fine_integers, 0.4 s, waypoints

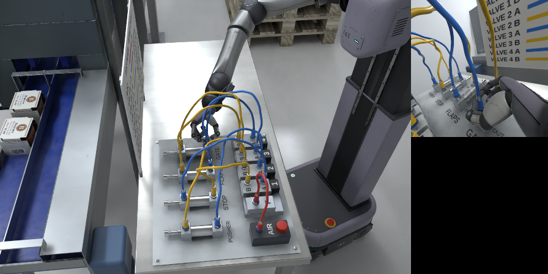R 619 34 68, 8 87 -48, 100 -7 4, 8, tips 17 24 89, 15 52 92, 5 38 53, -8 37 46. Base. Camera 941 719 893, -29 -62 -73, -91 42 -1
61860,3400,6821,-16219,-15523,-9994,785,1720,2427,8949,1518,5162,9176,542,3782,5266,-818,3650,4640,0,0,0

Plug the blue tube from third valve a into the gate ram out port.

61681,3350,7860,-16771,-15605,-9331,905,1568,2430,8996,1426,5429,9157,541,3728,5993,-814,3424,5425,2,-6,0
